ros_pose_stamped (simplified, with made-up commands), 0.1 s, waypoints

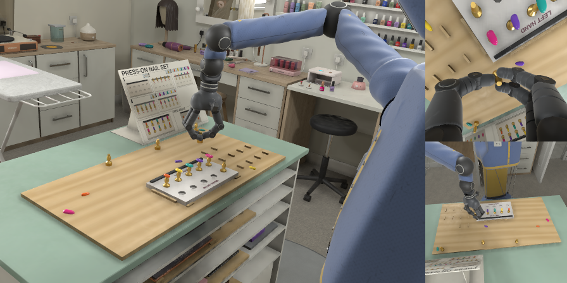R 726 -359 898, 5 3 -100, 69 72 5, 0, tips 0 -13 158, 15 10 160, -15 9 160. Base. Camera 88 861 1443, 40 -83 -37, -88 -47 9
pose: {position: {x: 0.7260, y: -0.3588, z: 0.8979}, orientation: {x: 0.371, y: 0.928, z: 0.023, w: 0.015}}
gripper: {position: 0.0000}
thumb: {thumb_x: 0.0000, thumb_y: -0.0129, thumb_z: 0.1584}
index: {index_x: 0.0152, index_y: 0.0101, index_z: 0.1603}
middle: {middle_x: -0.0152, middle_y: 0.0090, middle_z: 0.1603}
base: {forward: 0.0000, left: 0.0000, turn_left: 0.000}

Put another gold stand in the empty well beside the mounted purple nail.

pose: {position: {x: 0.6343, y: -0.2718, z: 0.8879}, orientation: {x: 0.371, y: 0.928, z: 0.024, w: 0.009}}
gripper: {position: 0.0006}
thumb: {thumb_x: 0.0000, thumb_y: -0.0114, thumb_z: 0.1577}
index: {index_x: 0.0152, index_y: 0.0084, index_z: 0.1596}
middle: {middle_x: -0.0152, middle_y: 0.0077, middle_z: 0.1598}
base: {forward: 0.0001, left: 0.0001, turn_left: 0.000}
